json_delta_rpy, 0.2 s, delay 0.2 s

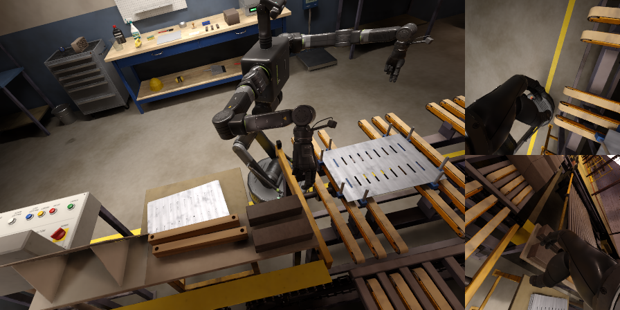R 366 -606 373, -21 -7 -97, 55 -83 -6, 73, tips 15 3 124, 24 90 125, 6 91 125, -10 41 66, -22 39 59. L 605 234 311, -3 -65 -76, 2 -76 65, 28, tips 15 -26 124, 24 -68 125, 6 -68 125, -10 -40 66, -21 -39 59. Base. Camera 504 -1137 1065, -45 55 -70, 87 46 -18

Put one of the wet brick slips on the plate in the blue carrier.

{"right": {"position": {"x": -19.9, "y": -35.3, "z": -5.0}, "rotation": {"roll": -0.7, "pitch": -0.3, "yaw": 0.2}}}
